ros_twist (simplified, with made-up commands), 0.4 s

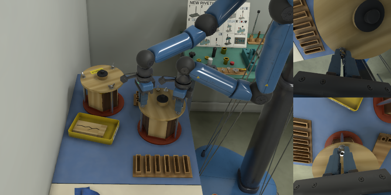R 540 178 201, 0 -1 -100, 47 -88 1, 13. L 378 196 202, 0 0 -100, -28 -96 0, 13. Base. Camera 448 1275 1149, 5 -76 -64, -99 -11 5

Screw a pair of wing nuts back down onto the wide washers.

right_twist: {linear: {x: 0.002, y: 0.000, z: -0.023}, angular: {x: 0.01, y: 0.01, z: 0.01}}
right_gripper: {position: 0.000}
left_twist: {linear: {x: 0.002, y: 0.000, z: -0.023}, angular: {x: 0.00, y: 0.00, z: 0.03}}
left_gripper: {position: 0.000}
cmd_vel: {linear: {x: 0.000, y: 0.000}, angular: {z: 0.000}}
